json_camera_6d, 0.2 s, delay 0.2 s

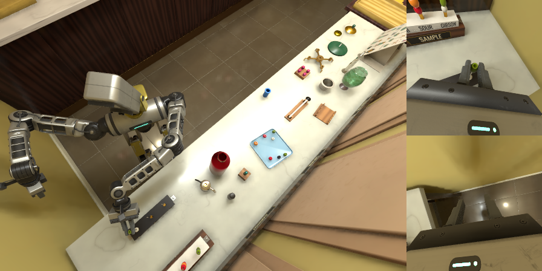R -759 256 877, -34 59 73, -67 -70 26, 45. L -319 418 828, 13 95 28, -98 17 -10, 17. Base. Camera 1905, 4 -38 -92
{"right": {"position": [-0.759, 0.256, 0.877], "rotation": [-0.664, 0.401, -0.631, -0.668, -0.697, 0.260], "gripper": 0.045}, "left": {"position": [-0.319, 0.418, 0.828], "rotation": [0.147, 0.263, -0.954, -0.981, 0.166, -0.105], "gripper": 0.017}, "base": [0.000, 0.000, 0.000]}

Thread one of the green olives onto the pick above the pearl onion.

{"right": {"position": [-0.759, 0.256, 0.877], "rotation": [-0.664, 0.401, -0.631, -0.668, -0.697, 0.260], "gripper": 0.045}, "left": {"position": [-0.320, 0.422, 0.836], "rotation": [0.146, 0.263, -0.954, -0.981, 0.166, -0.105], "gripper": 0.015}, "base": [0.000, 0.000, 0.000]}
